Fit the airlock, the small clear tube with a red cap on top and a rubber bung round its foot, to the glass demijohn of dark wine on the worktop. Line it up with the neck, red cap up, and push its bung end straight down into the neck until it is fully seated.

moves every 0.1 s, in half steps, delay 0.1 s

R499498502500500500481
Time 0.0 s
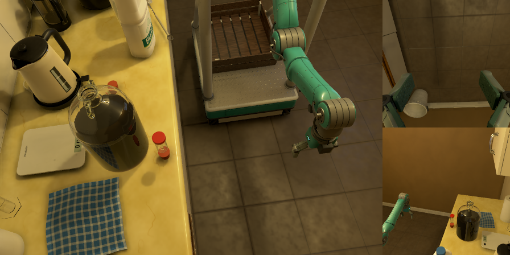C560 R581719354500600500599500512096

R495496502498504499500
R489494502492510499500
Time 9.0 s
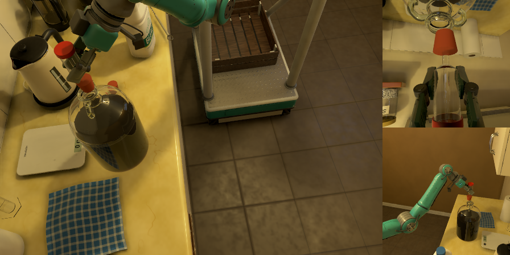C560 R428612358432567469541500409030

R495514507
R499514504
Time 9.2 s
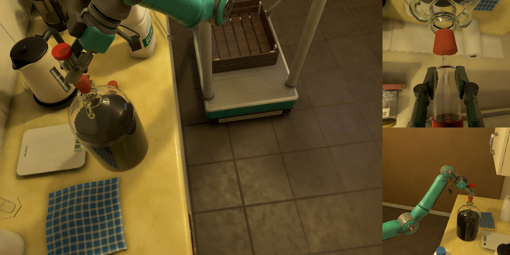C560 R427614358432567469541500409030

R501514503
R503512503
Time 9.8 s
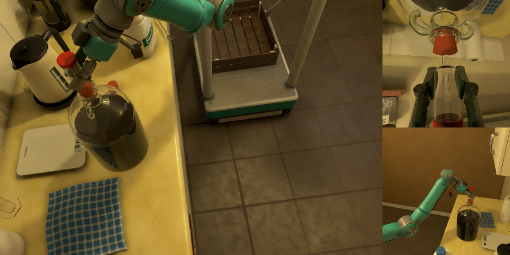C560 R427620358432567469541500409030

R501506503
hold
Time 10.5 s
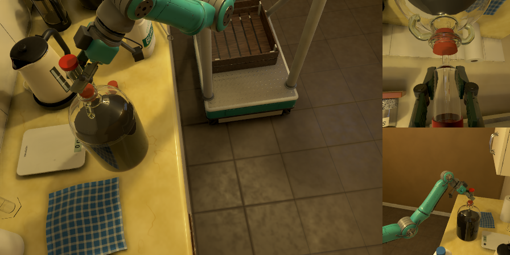C560 R427622358432566469541500409030

hold
R494534498
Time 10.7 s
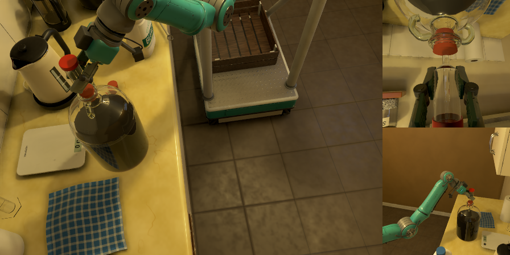C560 R427622359432566469541500409030

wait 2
R496520500
R499508502
R501498503
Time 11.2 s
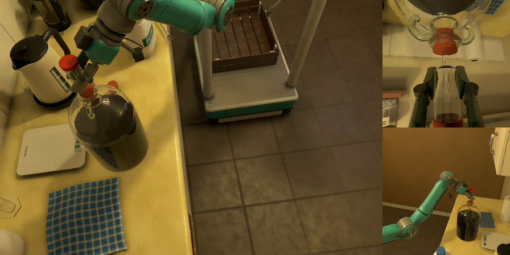C560 R427622359432566469541500409030

R501492503
hold
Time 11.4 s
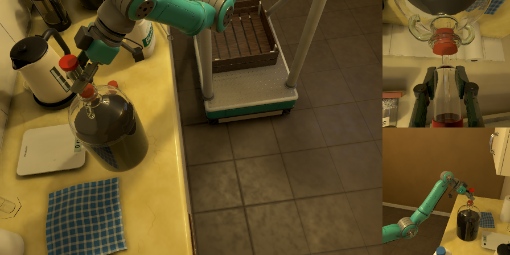C560 R427622359432566469541500409030

hold
R501494503500500500540
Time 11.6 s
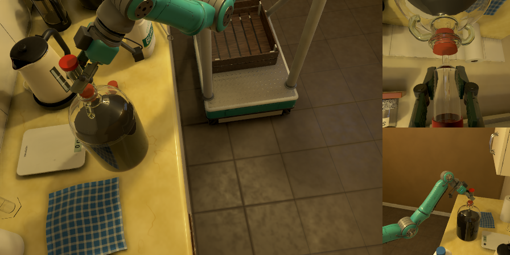C560 R427622359432567469541500409030

R501498503500500500540
R507498505500500500540
R516496508500500500540
R532494517500500500540
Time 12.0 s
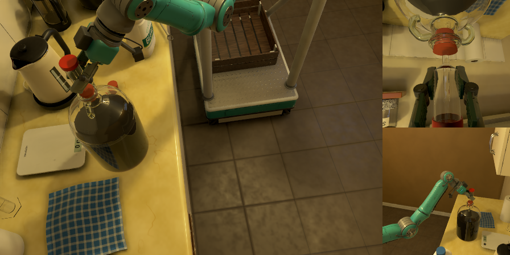C560 R427622359432567469541500409034

R543492521500500500540
R553492525500500500539
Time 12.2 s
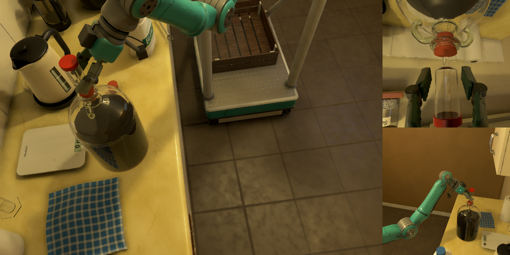C560 R430622360432567469541500409057

R558492527
R554492526
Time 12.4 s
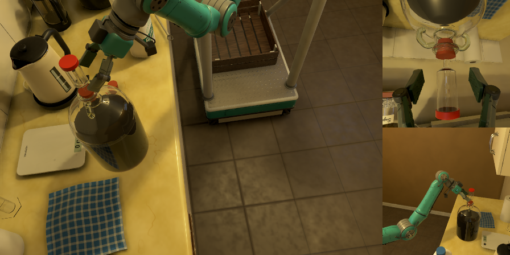C560 R436622362432566469541500409070

R545492522
R530494516
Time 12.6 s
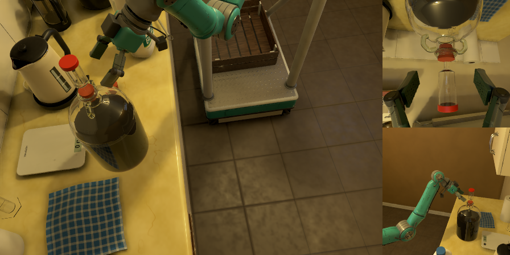C560 R443621366432566469541500409096

R517496511
R509496505
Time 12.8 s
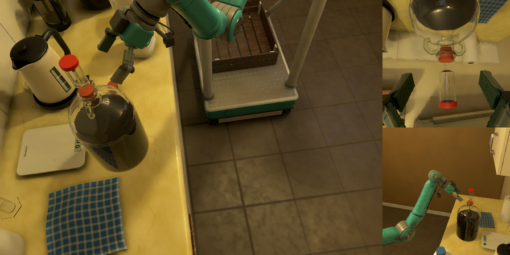C560 R445621367432566469541500409096

hold
hold
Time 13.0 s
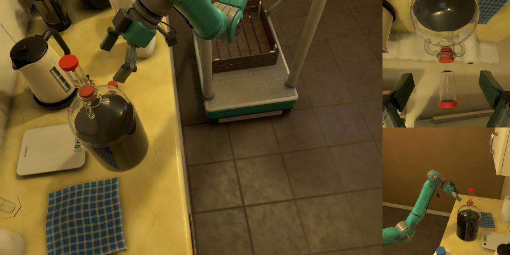C560 R446620367432566469541500409096

hold
hold
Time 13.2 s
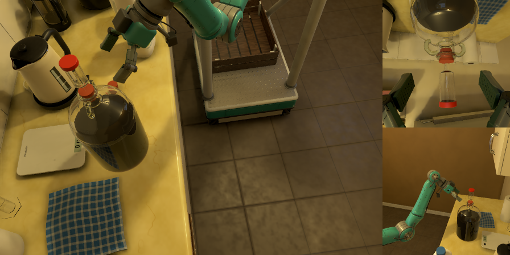C560 R446621367432567469541500409096

R501496503
hold
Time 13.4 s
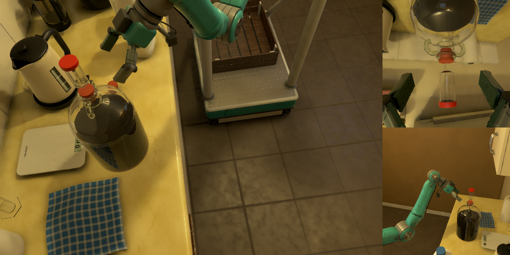C560 R446620367432567469541500409096

hold
hold
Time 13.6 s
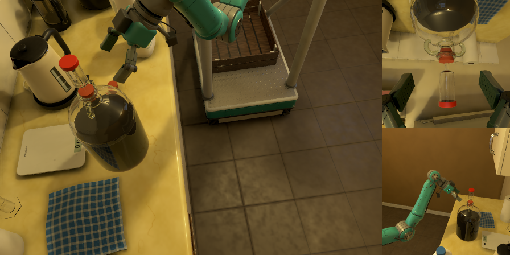C560 R446620367432567469541500409096

hold
hold
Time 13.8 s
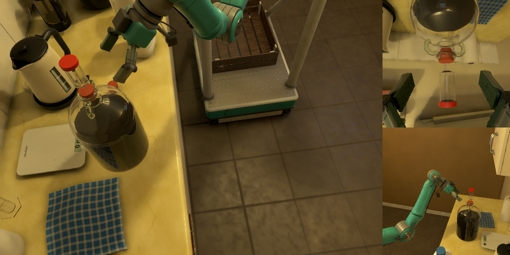C560 R446620367432567469541500409096

done
